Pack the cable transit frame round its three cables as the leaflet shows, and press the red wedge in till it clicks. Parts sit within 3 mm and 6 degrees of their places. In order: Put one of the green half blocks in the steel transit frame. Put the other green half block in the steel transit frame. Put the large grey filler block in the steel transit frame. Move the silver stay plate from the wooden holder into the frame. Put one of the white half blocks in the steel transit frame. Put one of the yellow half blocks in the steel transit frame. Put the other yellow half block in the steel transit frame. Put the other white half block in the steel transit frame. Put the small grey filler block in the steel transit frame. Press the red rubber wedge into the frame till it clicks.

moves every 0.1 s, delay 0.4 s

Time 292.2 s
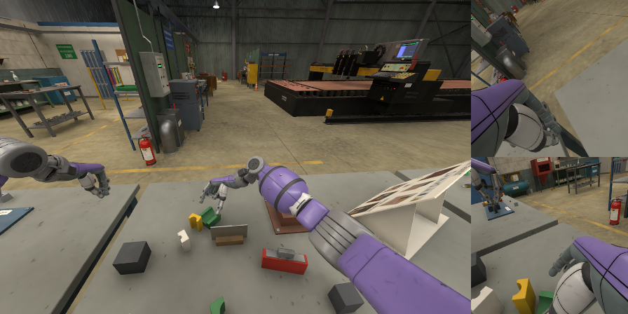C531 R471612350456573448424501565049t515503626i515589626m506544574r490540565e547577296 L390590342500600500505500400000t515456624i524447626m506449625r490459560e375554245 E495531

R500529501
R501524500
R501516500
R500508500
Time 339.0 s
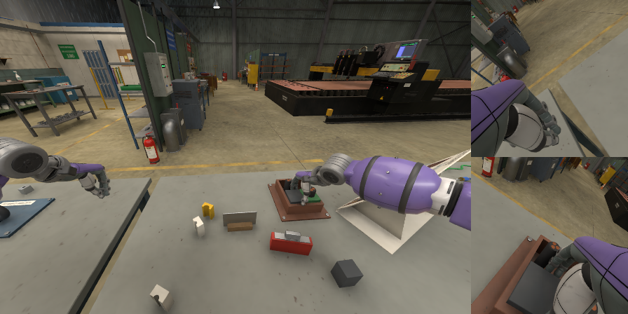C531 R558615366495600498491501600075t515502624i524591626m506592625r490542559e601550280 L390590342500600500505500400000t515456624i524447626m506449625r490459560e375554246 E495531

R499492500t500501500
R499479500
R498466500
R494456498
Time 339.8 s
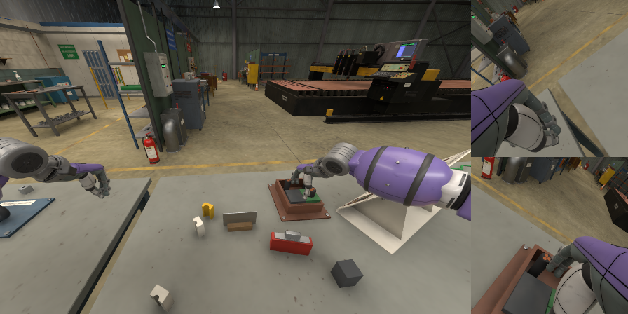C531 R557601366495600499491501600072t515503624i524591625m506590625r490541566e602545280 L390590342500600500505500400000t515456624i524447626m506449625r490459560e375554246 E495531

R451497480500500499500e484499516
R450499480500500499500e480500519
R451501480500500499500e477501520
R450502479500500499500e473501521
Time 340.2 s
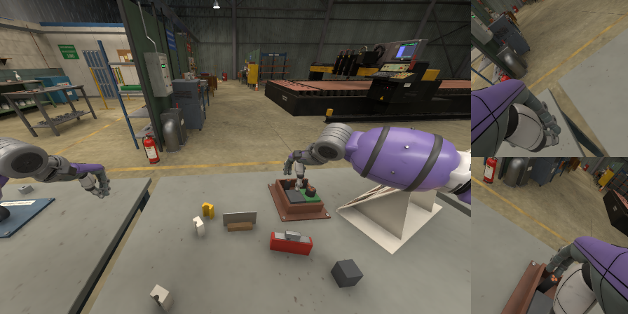C531 R540590359497600499492501600072t515503624i523590625m506590625r490541566e600541283 L390590342500600499505499400000t515456624i524447626m506449625r490459560e375554246 E495531

R451507480500500499500e471503521
R453514481500499499500
R462519484500499499500
R476522490
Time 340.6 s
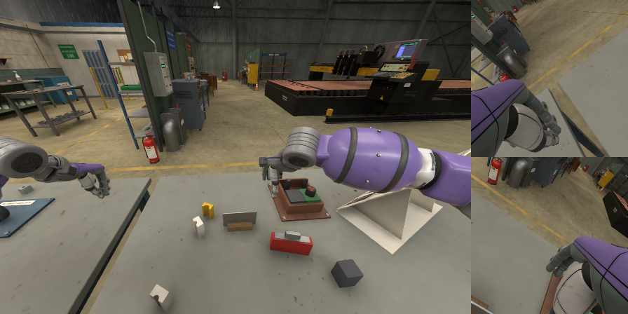C531 R519590350498600500492500600072t515503624i523590625m506590625r490541566e590541292 L390590342500600500505500400000t515456624i524447626m506449625r490459560e375554246 E495531

R489520495
R497510499500500500500
R500502500
R500500500
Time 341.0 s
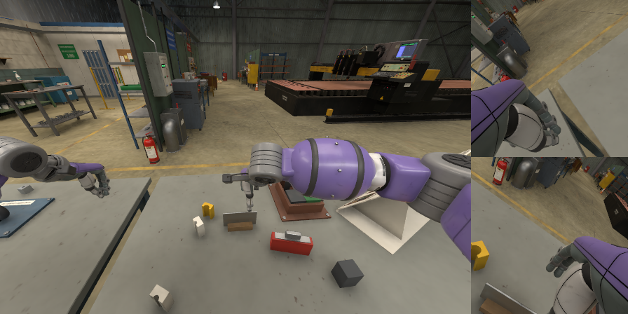C531 R503598343500600500491500600072t515503624i523590625m506590625r490541566e578545298 L390589342500600500505500400000t515456624i524447626m506449625r490459560e376554245 E495531

hold
R497506501t500505500i500493500m500494500
R492518501t500511500i500487500m500489500
R491524501t500512500i500487500m500488500e490510503
R495521501t500511500i500488500m500488500
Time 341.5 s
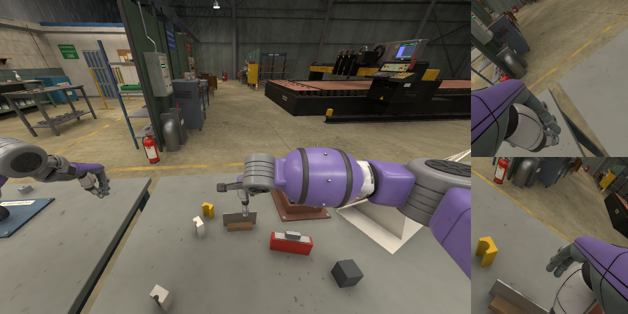C531 R502600343500600500491500600072t515503624i523590625m506590625r490541566e577547299 L390589342500600500505500400000t515456624i524447626m506449625r490459560e375554245 E495531

R499515500t500510500i500488500m500488500
R501511499t500509500i500490500m500488500
R500505500t500510500i500496500m500495500
Rt500500499
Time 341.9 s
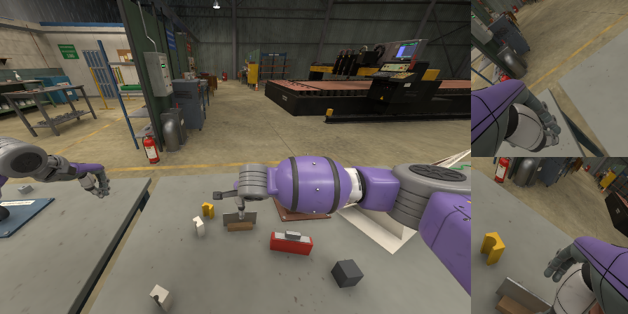C531 R499609343500600500491500600046t515515625i523576625m506577625r490541566e574551299 L390590341500600499505500400000t515456624i524447626m506449625r490459560e375554245 E495531

Rt500508498i500495499m500495498r500500499
Rt500501500i500499500m500498500r500500501
Rt500505499i500499500m500497499r500499500
Rt501515496i499494499m499493498r500500498
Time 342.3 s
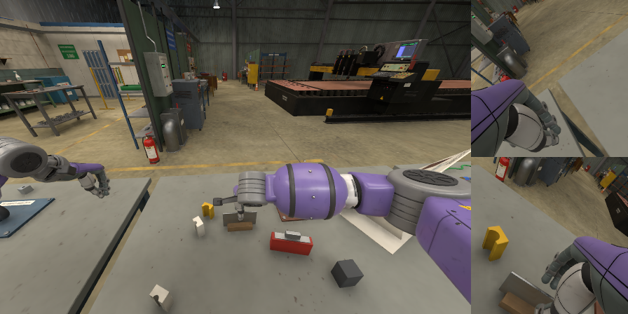C531 R499612343500600500491500600027t515525624i524567625m506568625r490541566e574552299 L390590341500600500505500400000t515456624i524447626m506449625r490459560e375554245 E495531

Rt500503501i500497501m500496501r501500500
Ri500497501r500500501
Rt499497503i501498501m500498502
Rt500503501i500495500m500495500
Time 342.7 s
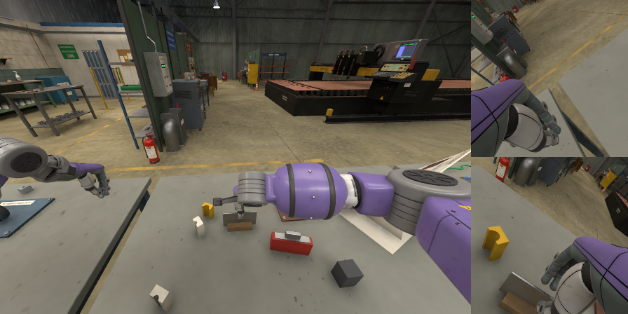C531 R499612343500600500491500600017t516531623i523564625m506563624r490540565e574552299 L390590342500600500505500400000t515456624i524447626m506449625r490459560e375554245 E495531

Rt500506500i500494500m500494500
Rt500507500i500494500m500494500
Rt500506500i500494500m500494500
Rt500506499i500495499
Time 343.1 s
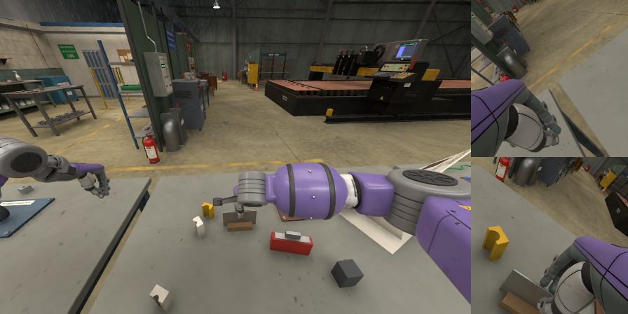C531 R499612343500600500491500600011t515533625i524559626m506558626r490540566e574552299 L390590341500600500505500400000t515456624i524447626m506449625r490459560e375554245 E495531

R500497500t500508497i499496498m500496497r500500499
R500491500t501514494i498495497m499494496r500500497
R500476501t502517493i498493497m499492495
R501459501r500500497e502478502
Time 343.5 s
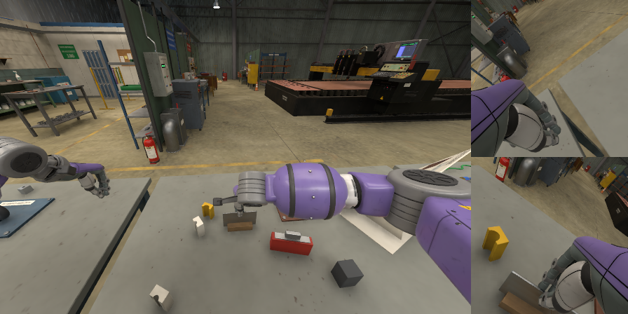C531 R499611343500600500491500600001t515538625i524553626m506553627r490540566e574552299 L390590342500600500505500400000t515456624i524447626m506449625r490459560e375554245 E495531

R507451503501500499500r500500497e506473500
R517454508502500498500i498492497e511475497
R527465515r500500497e517481493
R537476520501500499500e523488488
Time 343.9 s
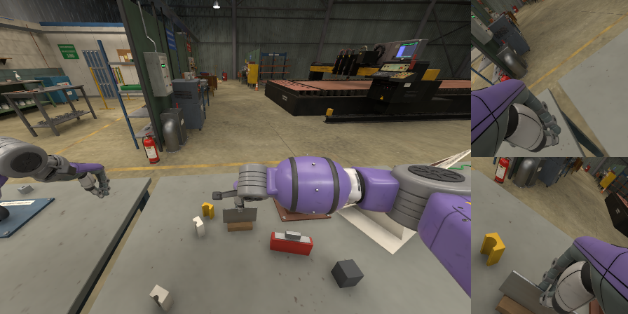C531 R499602344500600500491500600000t515540624i524554625m506553625r490540563e575548300 L390590342500600500505500400000t515456624i524447626m506449625r490459560e375554245 E495531

R544486524502500498500r500501497e526493485
R545495524e524497485
R545499524501500498500e522500485
R544499524502500498500r500501498e518500486
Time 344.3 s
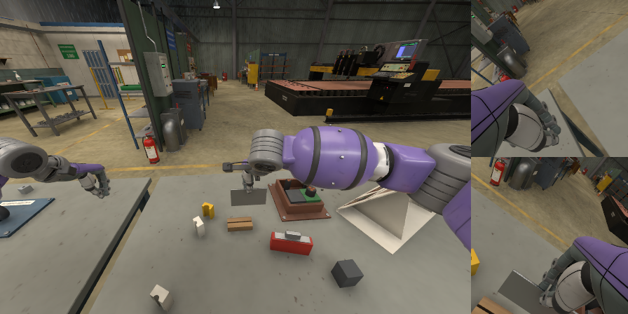C531 R510586350502600502491498600000t515540624i523553625m506553625r490540560e583539296 L390590342500600500505500400000t515456624i524447626m506449625r490459560e375554245 E495531

R545500525e516500487
R546500525502500499500e514501488
R546500524502500498500t501515495r500501499e512501490
R545498524503500498500e509500492
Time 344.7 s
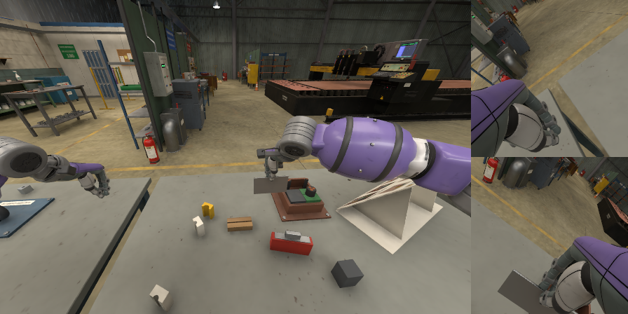C531 R530585361505600504491496600000t515540624i523553625m506553625r490541557e592539290 L390590342500600500505500400000t515456624i524447626m506449625r490459560e375554245 E495531

R540499522e506501494
R533498518502500499500e504500496
R521500511e502500498
R509499505
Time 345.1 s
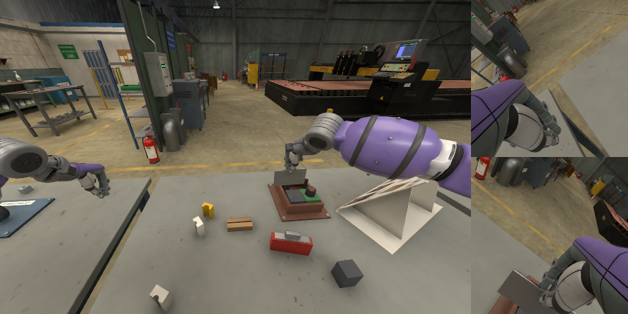C531 R550585371507600507491494599000t515539624i523553625m506553625r490543555e597539285 L390590341500600499505499400000t515456624i524447626m506449625r490459560e375554245 E495531

hold
hold
hold
hold
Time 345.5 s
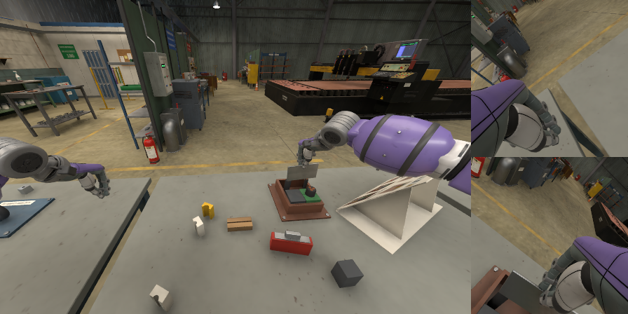C531 R560585377508599508491492599000t515539624i523553625m506553625r490543555e598539284 L390590342500600500505500400000t515456624i524447626m506449625r490459560e375554245 E495531

R500501499499499500500
R501505499499498500500
R501515500499498500500
R500524500
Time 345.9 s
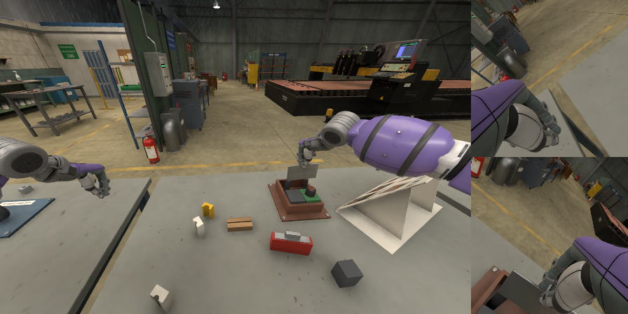C531 R560585377508599508491492599000t515539624i523553625m506553625r490543555e598539285 L390590342500600499505500400000t515456624i524447626m506449625r490459560e375554245 E495531

R500529500
R500527500
R498516500500500501500
R497506499500500503500
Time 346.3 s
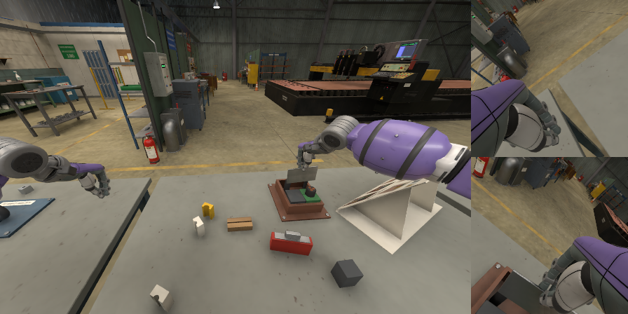C531 R560592377508599507488494599000t515539624i523553625m506553625r490543555e598542285 L390590342500600500505500400000t515456624i524447626m506449625r490459560e375554245 E495531

R500505500500500505500
R505511500499500506500
R505516501496500505500
R503520501493500502500
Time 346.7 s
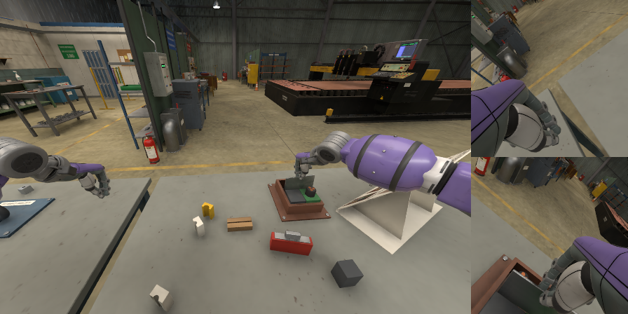C531 R559599377506600507488494599000t515539624i523553625m506553625r490543555e598545285 L390590342500600500505500400000t515456624i524447626m506449625r490459560e375554245 E495531

R501519499
R500515497e499502501
R500509496502500500500
R500503497503500500500
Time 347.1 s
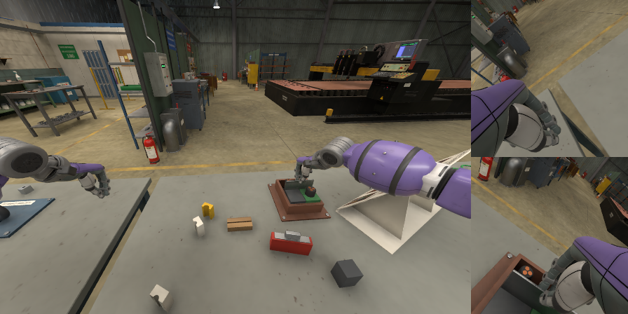C531 R561607377499600501489499599000t515539624i523553625m506553625r490543555e596548285 L390590342500600500505500400000t515456624i524447626m506449625r490459560e375554245 E495531

R501502498502501500500
hold
hold
Rt501512496i499494498m500494497
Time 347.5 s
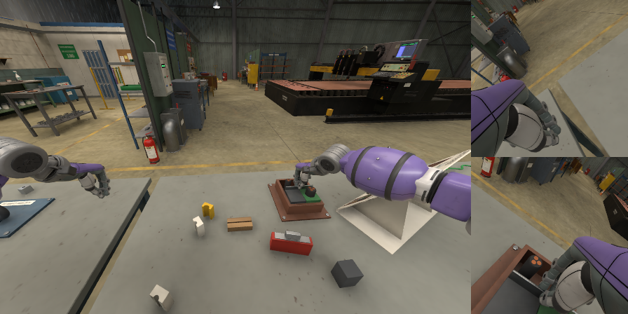C531 R561611376499600502489498599000t515539624i523553625m506553625r490543555e597549285 L390590342500600500505500400000t515456624i524447626m506449625r490459560e375554245 E495531

Rt500504499i500498499m500498499
Rt500499500i500501500m500501500
Rt500499500i500501500
Rt500498500i499502500m500502500
Rt500497500i500502500m500502500
R500501500t500494500i500506500m500506500r500499502
Rt500492500r500499505
Rt500492500r500499506
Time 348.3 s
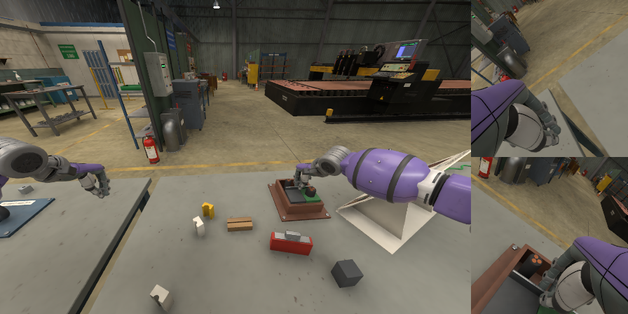C531 R561611376499600503489497599002t515538625i524555626m506555626r490543555e597549284 L390590342500600500505500400000t515456624i524447626m506449625r490459560e375554245 E495531

Rr500499505
R500500499t500495500m500501499r500499505
R499500497r500499504
R499499495
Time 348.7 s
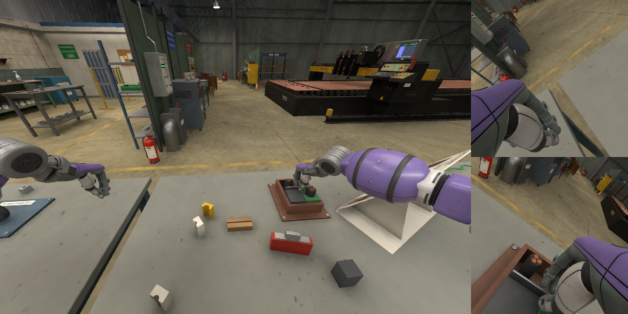C531 R561611376499600503489497599013t515532624i524561626m506561626r490542560e597549284 L390590342500600500505500400000t515456624i524447626m506449625r490459560e375554246 E495531

R499496496t500499500r500500502
R500491499t500502501
R500481501t500504500
R500475500t500504500
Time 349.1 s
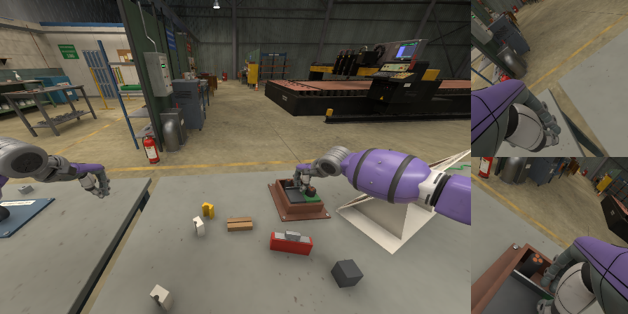C531 R561611375499600503489497599018t515528624i524561626m506562625r490540565e598549284 L390590342500600500505500400000t515456624i524447626m506449625r490459560e375554245 E495531

R500482500
hold
hold
hold
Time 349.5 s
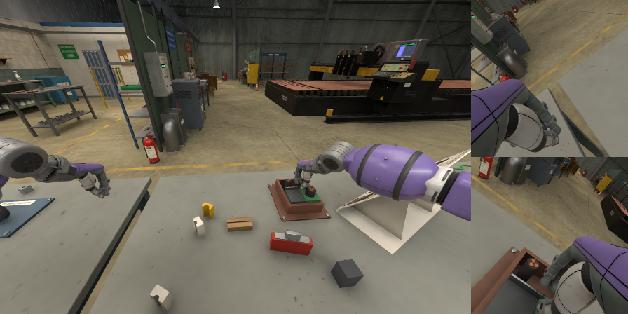C531 R561604374499600503489497599015t515531624i524561626m506562625r490540566e599547283 L390590342500600500505500400000t515456624i524447626m506449625r490459560e375554245 E495531

hold
R489496496500497500500t500494500i500506499m500506500
R476493491500495500500t500488500i500512499m500511500
R463493487500494500500t500484500i500516500m500516500e496496505
R455496484500493500500t500484500i500516500m500515500e493496508
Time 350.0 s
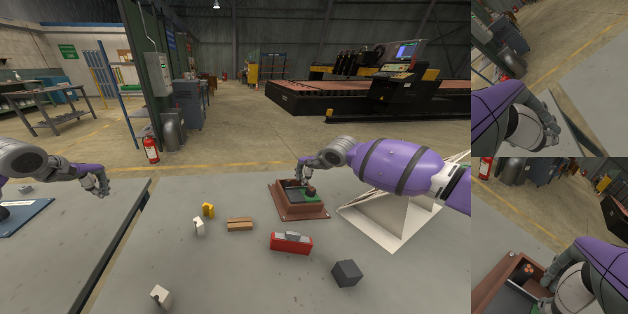C531 R561602374499600503489497599014t515532624i524561626m506562625r490540566e599546283 L390590342500600500505500400000t515456624i524447626m506449625r490459560e375554245 E495531

R453499482499493500500
R452500482499493500500i500505500
R451500482499492500500
R451500483499492500500
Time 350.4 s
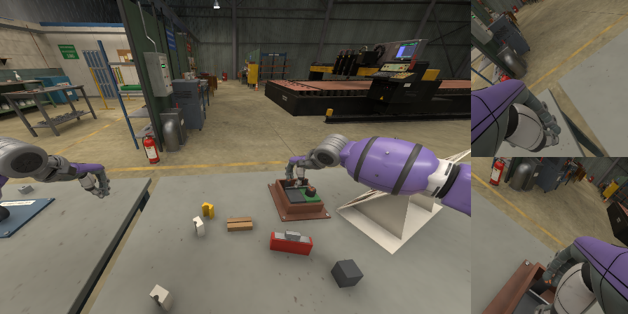C531 R546600369499600503480497598046t515517624i524578625m506578625r490540566e598545285 L390590342500600499505500400000t515456624i524447626m506449625r490459560e375554245 E495531

R451500482500492500500e481500515
R451501482500493500500e479499515
R452500483499493500500
R451500482499492500500
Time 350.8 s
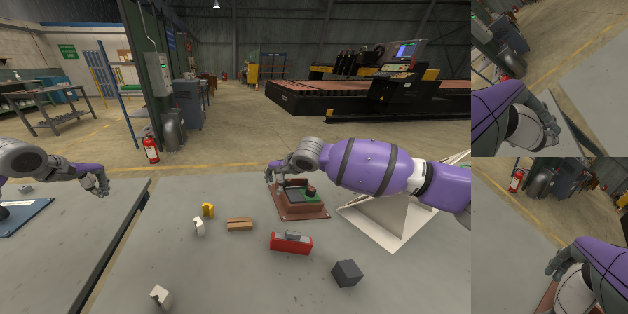C531 R525600361499600502469498595056t515511624i524583625m506582625r490540566e592546290 L390589342500600500505500400000t515456624i524447626m506449625r490459560e375554245 E495531

R453500482500492500500
R452500482500493500500e471501514
R452500483499493500500e468499514
R453501483499492500500e467501513
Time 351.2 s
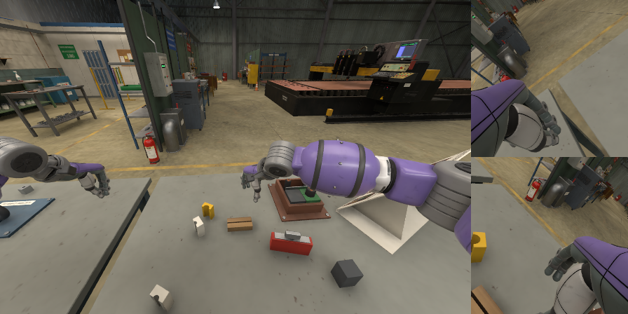C531 R503600353499600501459499591056t515511624i524583625m506582625r490540566e582547296 L390590342500600499505499400000t515456624i524447626m506449625r490459560e375554245 E495531

R451504482500492500500e464504511
R453506483500493500500e464505509
R464509487500494500500
R475514490500495500500
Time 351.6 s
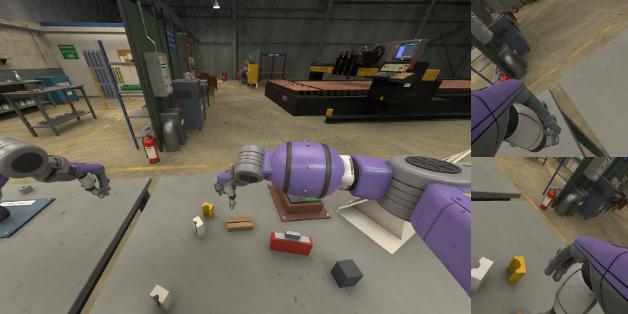C531 R482600345500600500449500586056t515511624i524583625m506582625r490540566e568547302 L390590342500600499505499400000t515456624i524447626m506449625r490459560e375554245 E495531

R489508496
R497503499500499500500
hold
hold
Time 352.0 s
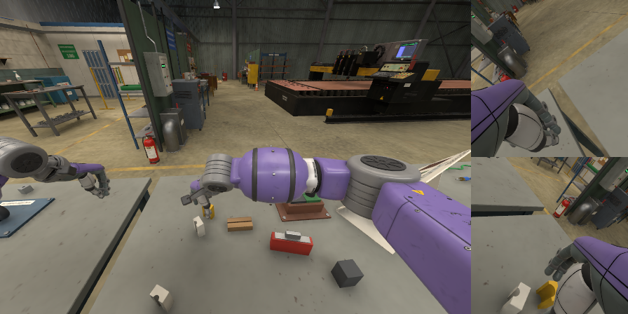C531 R466604339500600500441500581056t515511624i524583625m506582625r490540566e555550305 L390590342500600499505500400000t515456624i524447626m506449625r490459560e376554245 E495531

R496513496
R492524493500499500500
R494525495
R498518499
R500513500
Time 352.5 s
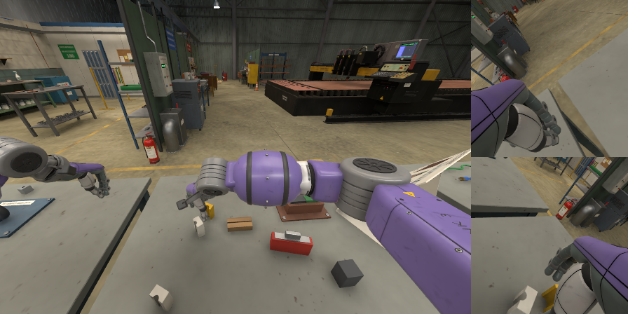C531 R465605339500600500440500580056t515511624i524583625m506582625r490540566e554551305 L390589342500600500505500400000t515456624i524447626m506449625r490459560e375554245 E495531

R500508500
hold
R500501500
hold
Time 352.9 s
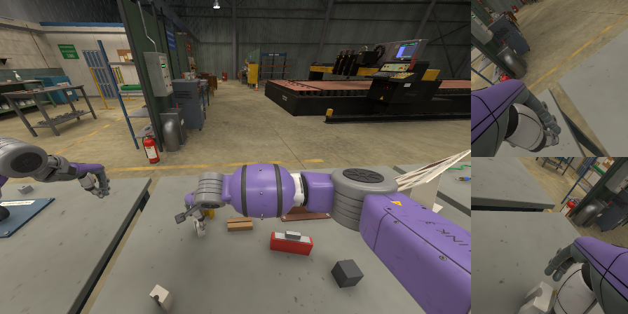C531 R463615337500600500439500580056t515511624i524583625m506582625r490540566e552557304 L390590341500600500505500400000t515456624i524447626m506449625r490459560e375554245 E495531

hold
Rt500505500i500497500m500498500
Rt500507500i500495500m500495500
Ri500495500
Rt500504500i500495500m500495500
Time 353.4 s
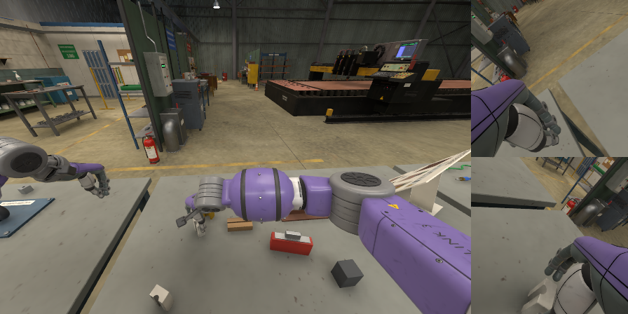C531 R463616337500600500439500580056t515511624i524582625m506582625r490540566e552557304 L390590342500600500505500400000t515456624i524447626m506449625r490459560e375554245 E495531

Rt500503500i500495500m500495500
Rt500503500i500495500
Rt500503500i500495500m500496500
Rt500504500i500495500m500496500
Rt500499500i500501500m500495500
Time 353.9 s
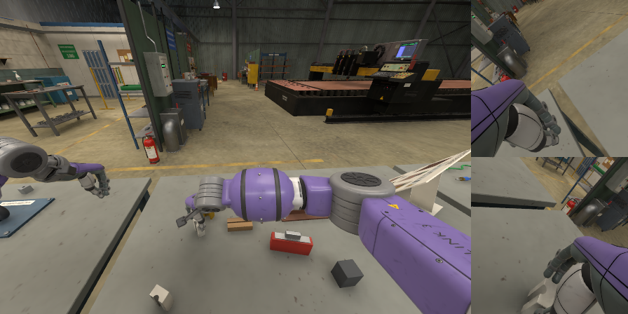C531 R463616337500600500439500580043t515518624i524576625m506576625r490540566e552557304 L390590342500600500505500400000t515456624i524447626m506449625r490459560e375554245 E495531

Rt500506499i500497499m500498499
Rt501520495i499491498m500493497r500500497
Rt503533490i498484496m499487495
R500499499t503534488i498483495m499485494r500500497
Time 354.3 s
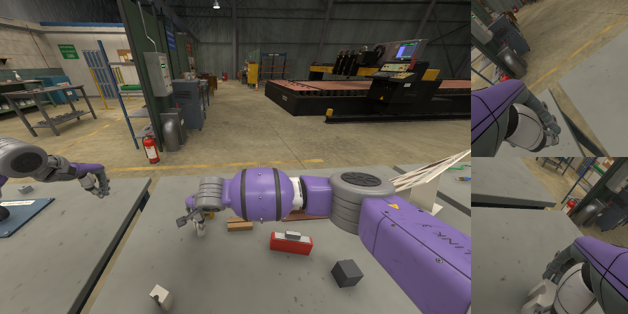C531 R463616337500600500439500580037t515520625i524572626m506572625r490540566e552557304 L390590342500600500505500400000t515456624i524447626m506449625r490459560e375554245 E495531

R500492499t503534488i498482495m499483494r500500497e501493501
R501483501500502501500i498481495e502488502
R505468503500511500500r500500497e501483504
R511454504500521500500r500501497e500478504
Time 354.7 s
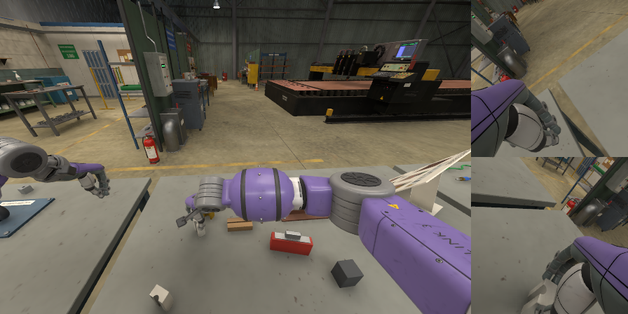C531 R463616337500600500439500580033t515523624i523571625m506571625r490541564e552557304 L390590342500600500505500400000t515456624i524447626m506449625r490459560e375554245 E495531

R522453508500525500500e505476503
R533461513500526500500t504533488r500501497e512479501
R543474517499527500500e518486499
R548482520499527500500e521490497
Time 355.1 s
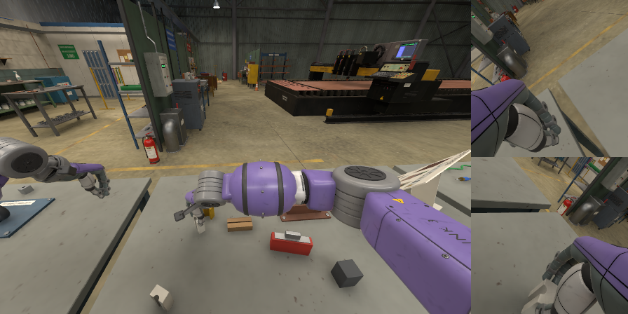C531 R465606337500600500449500586032t515523624i523570625m506570625r490541560e552550305 L390590341500600499505499400000t515456624i524447626m506449625r490459560e375554245 E495531

R550491520500526499500r500501499e521494496
R552496520500527499500e520497495
R553499520500527499500e519499494
R552499521500527499500e517499494
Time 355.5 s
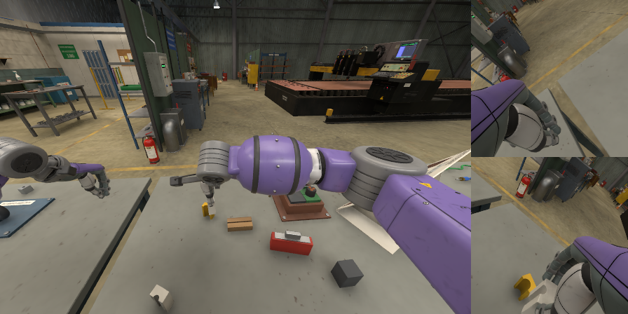C531 R480591344499600500486500599032t515523624i523570625m506570625r490542557e560543305 L390590342500600500505500400000t515456624i524447626m506449625r490459560e375554245 E495531

R551500520500526499500e515500495
R552501520500527500500e514500495
R553500521500527500500e512500496
R551499520500526499500e508499497
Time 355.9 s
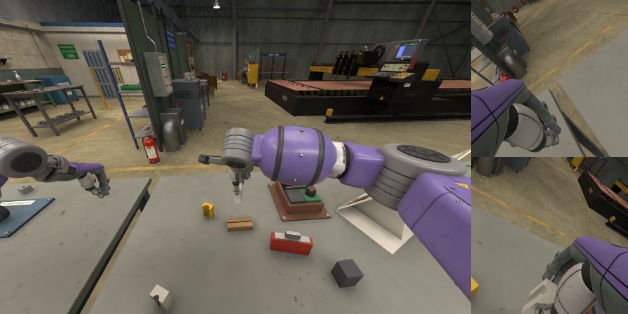C531 R503590353499600500527500596032t515523624i523570625m506570625r490543556e569543302 L390590342500600500505500400000t515456624i524447626m506449625r490459560e375554246 E495531

R552500520500526499500e505499498
R551499520500526500500e503498499
R553501520500527500500e499500501
R550500520501526499500e495499502
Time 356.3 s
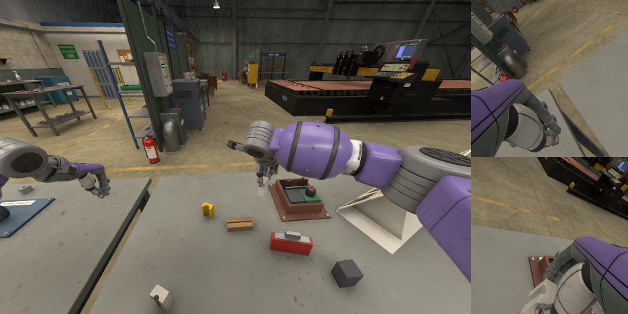C531 R526590362499600500563501578032t515523624i523570625m506570625r490543556e574543300 L390590341500600499505500400000t515456624i524447626m506449625r490459560e375554245 E495531

R550499520501526499500
R549500520500525499500
R541500517500522499500
R529500512501516499500
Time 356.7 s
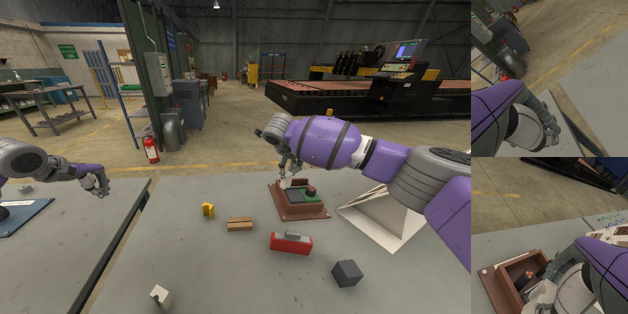C531 R549590371499600500588501547032t515523624i523570625m506570625r490543556e574542300 L390590342500600500505500400000t515456624i524447626m506449625r490459560e375554245 E495531

R516499507501508499500
hold
hold
hold
